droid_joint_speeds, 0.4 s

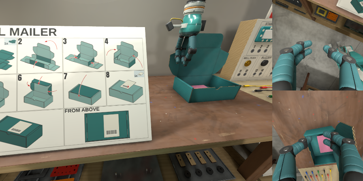R joints 46 113 -48 112 108 -75 63, 321 -489 1001, 1 -1 -100, 69 -72 1, 27, tips 0 -23 145, 12 21 147, -12 22 146. L joints 126 87 -108 131 -80 70 -45, 373 250 1061, 22 0 -98, -33 -94 -8, 28, tips 0 23 145, 12 -22 147, -12 -22 147. Torso joints 487. Base. Head -46 27. Camera 172 -66 1074, 62 -64 -45, -72 -70 0

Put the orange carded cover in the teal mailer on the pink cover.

[0.64, -0.92, 0.03, -0.47, -0.41, -0.73, 0.66, 0.78, 0.000, 0.000, 0.000, 0.000, 0.000, 0.000, 0.000, 0.000, 0.000, 0.02, 0.02, 0.00, 0.02, 0.00, 0.01, 0.01, 0.78, 0.000, 0.000, 0.000, 0.000, 0.000, 0.000, 0.000, 0.000, 0.000, -0.002, 0.000, 0.000, 0.000, 0.00, 0.00]
